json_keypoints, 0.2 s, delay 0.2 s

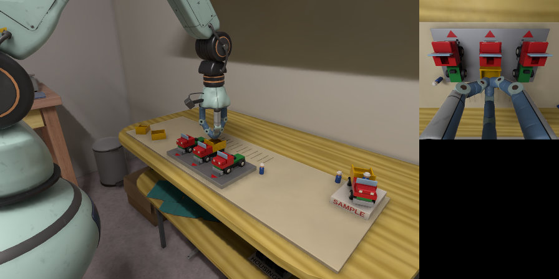R 453 -4 99, 1 0 -100, 50 87 0, 0, tips 0 -5 147, 5 4 146, -6 4 147. Base. Camera -1 -508 384, 59 69 -41, 75 -66 -2
{"arm": {"points": [452.1, -3.9, 218.9, 447.7, -12.5, 98.9, 457.7, 4.8, 99.0], "thumb": [0.0, -5.0, 146.8], "index": [5.4, 3.8, 146.5], "middle": [-5.8, 4.2, 146.6]}, "base": [0.0, 0.0, 0.000]}

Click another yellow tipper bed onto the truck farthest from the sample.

{"arm": {"points": [451.7, 3.1, 224.8, 445.7, -8.2, 104.8, 458.8, 14.6, 104.9], "thumb": [0.0, 6.0, 139.8], "index": [-8.6, -5.2, 136.5], "middle": [8.2, -4.8, 136.6]}, "base": [-0.1, 0.1, 0.000]}
